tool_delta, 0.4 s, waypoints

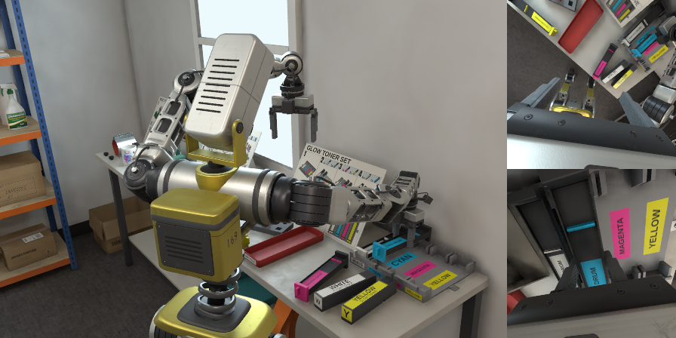R 437 821 1404, -4 100 -3, 57 0 -82, 46. L 91 430 1365, 0 100 0, 90 0 -43, 110. Base. Camera 901, -2 36 93, 100 6 0

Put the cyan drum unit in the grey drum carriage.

R504499511500500501490 L500500500 B500500500
